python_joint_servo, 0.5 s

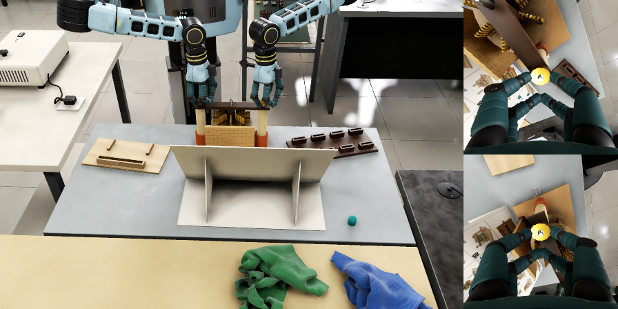R joints 104 26 -107 120 -88 70 128, 361 -19 1018, 6 8 -99, -82 58 0, 22, tips 17 -19 131, 19 19 131, -19 5 126, -19 -5 126. L joints 103 49 -108 121 -93 81 -156, 413 169 1019, 8 7 -99, -67 74 0, 23, tips 19 19 131, 19 -20 131, -19 -5 127, -19 6 127. Torso joints 773. Base. Camera 1461 -152 1754, -74 15 -65, 20 98 -1
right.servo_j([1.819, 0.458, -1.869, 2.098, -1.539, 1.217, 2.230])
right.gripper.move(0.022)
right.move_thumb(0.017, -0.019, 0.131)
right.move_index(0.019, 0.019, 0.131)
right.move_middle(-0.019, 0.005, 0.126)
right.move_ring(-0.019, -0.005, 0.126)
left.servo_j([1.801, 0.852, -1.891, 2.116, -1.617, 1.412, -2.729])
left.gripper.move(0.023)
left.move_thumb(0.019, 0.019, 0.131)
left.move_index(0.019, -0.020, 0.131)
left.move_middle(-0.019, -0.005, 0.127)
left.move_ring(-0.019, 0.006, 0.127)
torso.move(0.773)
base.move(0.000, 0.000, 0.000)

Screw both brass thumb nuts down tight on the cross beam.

right.servo_j([1.824, 0.460, -1.870, 2.106, -1.544, 1.222, 2.315])
right.gripper.move(0.007)
right.move_thumb(0.018, 0.004, 0.121)
right.move_index(0.018, -0.015, 0.113)
right.move_middle(-0.019, -0.012, 0.116)
right.move_ring(-0.019, 0.012, 0.116)
left.servo_j([1.800, 0.854, -1.887, 2.126, -1.623, 1.407, -2.807])
left.gripper.move(0.006)
left.move_thumb(0.018, 0.000, 0.124)
left.move_index(0.024, 0.008, 0.118)
left.move_middle(-0.019, 0.007, 0.120)
left.move_ring(-0.019, -0.007, 0.120)
